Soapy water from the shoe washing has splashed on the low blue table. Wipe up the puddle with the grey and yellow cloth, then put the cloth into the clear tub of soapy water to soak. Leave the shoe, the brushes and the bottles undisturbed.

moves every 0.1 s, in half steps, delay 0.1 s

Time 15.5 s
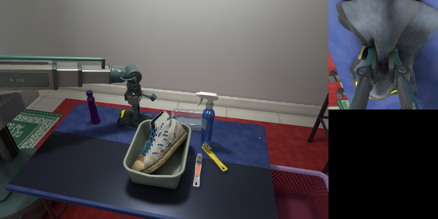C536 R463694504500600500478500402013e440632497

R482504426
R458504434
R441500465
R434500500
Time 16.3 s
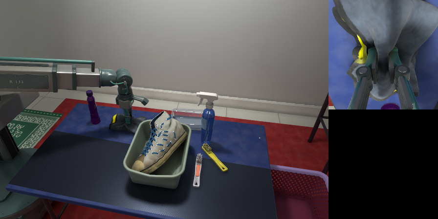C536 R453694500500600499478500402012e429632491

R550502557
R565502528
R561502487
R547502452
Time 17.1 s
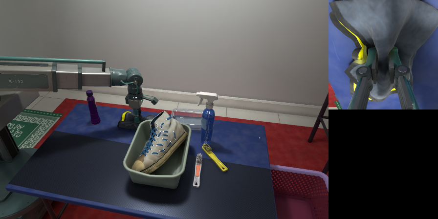C536 R463694498500600500478500402012e440632492

R437502484
R440500523
R460502556
R483502574
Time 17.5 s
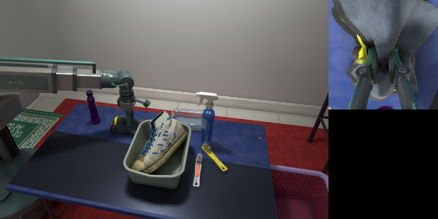C536 R454694495500600500478500402012e431632488

R514502578
R538500572
R558502543
R567498510
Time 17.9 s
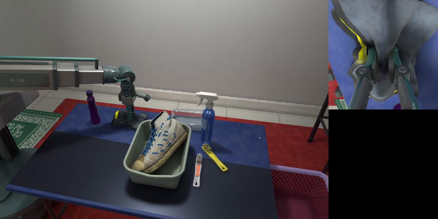C536 R456694507500600499478499402012e432632498

R558476484
R541448471
R521410476
R510382486
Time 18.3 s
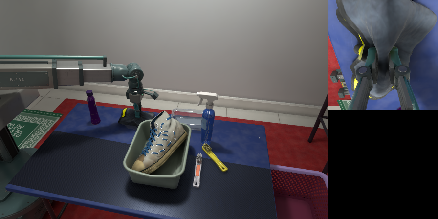C536 R464690505500600500478500403013e441630498

R517368494
R532370495
R568396493500498500500
R600426490500496500500
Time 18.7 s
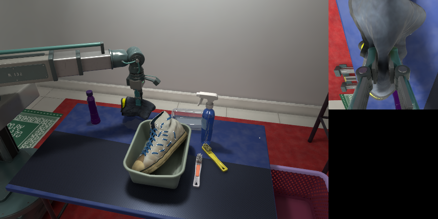C536 R468669504500600500478500402013e443614497

R627462487500494500500
R639486485500492500500
R643502486
R645506485500494500500
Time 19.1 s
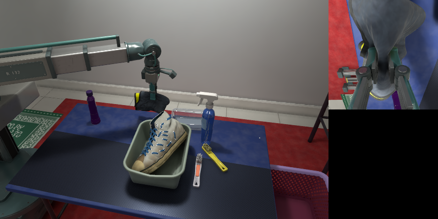C536 R487663502500600500481500402013e460606496

R645508485500494500500
R645508485500492500500
R641510485
R633508487501492497500
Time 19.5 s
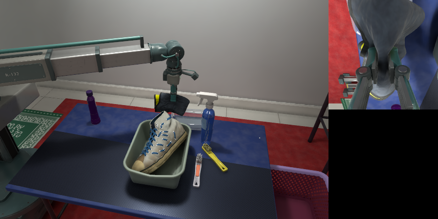C536 R510664500499600500484500401012e483607495

R611508491
R586504491
R551502495500496500500
hold
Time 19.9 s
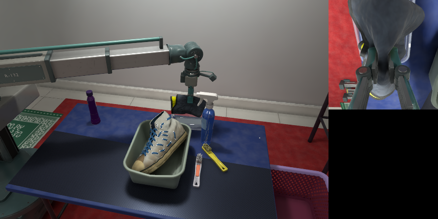C536 R528665498500600500486500401012e504608493

R508500499
hold
hold
hold
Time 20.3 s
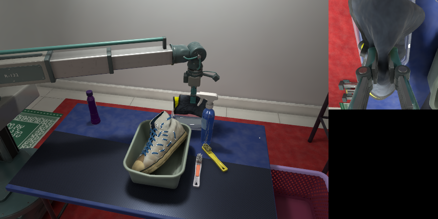C536 R529665498500600500487500401012e505608493

hold
hold
hold
hold
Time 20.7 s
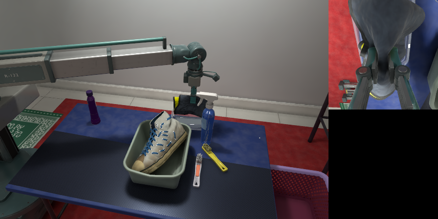C536 R529665498500600500487500401012e505608493

hold
hold
hold
hold
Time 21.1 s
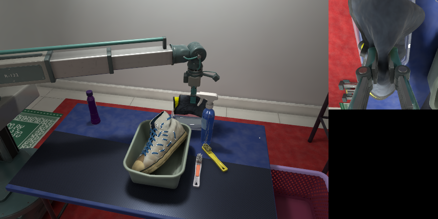C536 R529665498500600500487500401012e505608493

hold
hold
hold
hold
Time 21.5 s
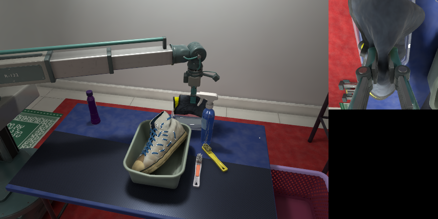C536 R529665498500600500487500401012e505608493

hold
hold
hold
hold
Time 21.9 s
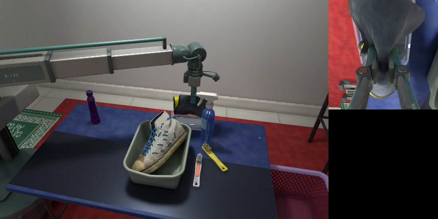C536 R529665498500600500487500401012e505608493

hold
hold
R497520503500492500500
R494540506500486500500
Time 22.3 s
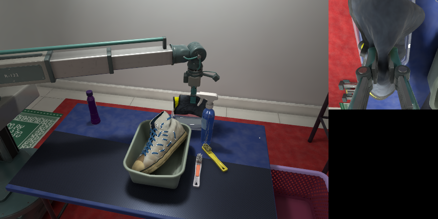C536 R529665498500600500487500401012e505608493

R494562506500486500500
R495570504
R498572501
R498570501
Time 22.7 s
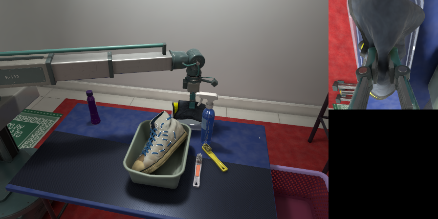C536 R529675499500600500493500400012e504615494

R500560500
R500552500
R500544500
R500538500
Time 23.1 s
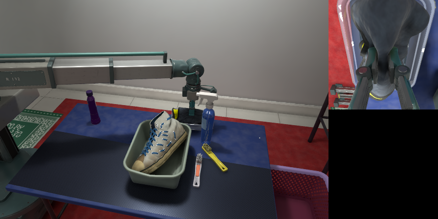C536 R529685499500600500493500400012e504626494

R500528500
hold
hold
hold
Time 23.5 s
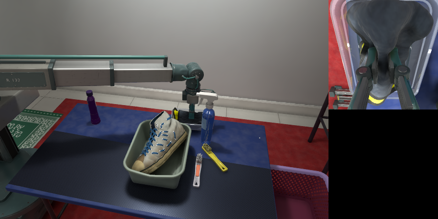C536 R529689499500600500493500400012e504629494

hold
R500500500500498500540
hold
hold
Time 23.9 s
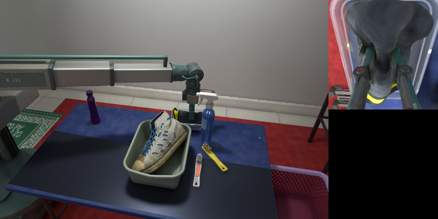C536 R529689499500600500493500400021e504629494

R500500500500500500500
hold
hold
hold
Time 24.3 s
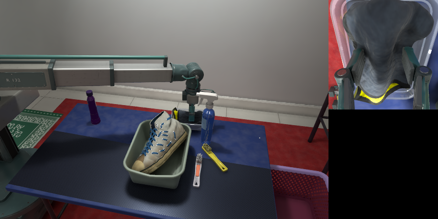C536 R529689499500600500493500400053e504629494

hold
hold
hold
R500490500
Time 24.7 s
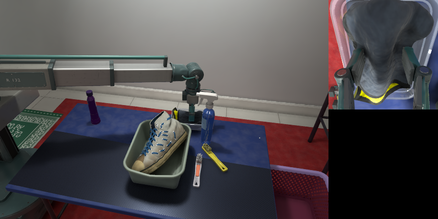C536 R529689499500600500493500400053e504629494

R500472500
R500450500
R498430501
R496414501
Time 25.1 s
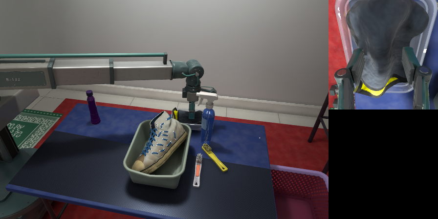C536 R529684499500600500493500400053e504626494

R494396502
R492384501
R490376501
R490378501
